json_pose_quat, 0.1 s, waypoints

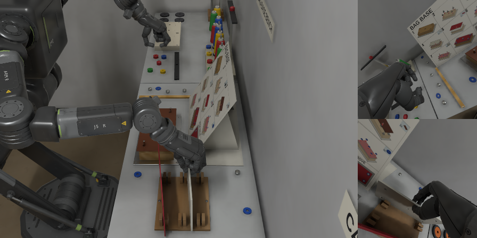R 541 -452 123, 0 0 -100, 100 7 0, 0, tips 15 38 124, 23 53 125, 6 53 124, -10 40 62, -21 39 56. L 410 159 194, 1 0 -100, -100 0 -1, 9, tips 18 -30 106, 18 -64 108, 7 -43 74, -10 -41 66, -21 -39 60. Base. Camera 553 -1246 862, -4 81 -58, 100 3 -2
{"right": {"position": [0.541, -0.452, 0.123], "rotation": [0.000, -0.682, -0.731, 0.000], "gripper": 0.000, "thumb": [0.015, 0.038, 0.124], "index": [0.023, 0.053, 0.125], "middle": [0.006, 0.053, 0.124], "ring": [-0.010, 0.040, 0.062], "little": [-0.021, 0.039, 0.056]}, "left": {"position": [0.410, 0.159, 0.194], "rotation": [0.002, -0.707, 0.707, -0.003], "gripper": 0.009, "thumb": [0.018, -0.030, 0.106], "index": [0.018, -0.064, 0.108], "middle": [0.007, -0.043, 0.074], "ring": [-0.010, -0.041, 0.066], "little": [-0.021, -0.039, 0.060]}, "base": [0.000, 0.000, 0.000]}

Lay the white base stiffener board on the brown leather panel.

{"right": {"position": [0.541, -0.452, 0.162], "rotation": [-0.001, -0.685, -0.728, 0.000], "thumb": [0.017, 0.057, 0.116], "index": [0.021, 0.043, 0.121], "middle": [0.005, 0.046, 0.121], "ring": [-0.010, 0.041, 0.057], "little": [-0.021, 0.040, 0.053]}, "left": {"position": [0.410, 0.159, 0.195], "middle": [0.007, -0.044, 0.074], "ring": [-0.010, -0.040, 0.065]}}
